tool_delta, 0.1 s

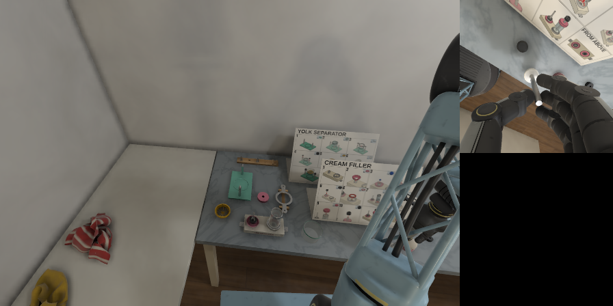R 670 750 363, 10 99 5, 89 -11 44, 8, tips 0 -15 175, 30 9 176, 0 16 178, -30 10 177. Base. Camera 1736, 0 68 73, 100 0 0

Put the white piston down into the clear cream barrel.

R500500499500500500492t500503499i500501501m500495498r500500500
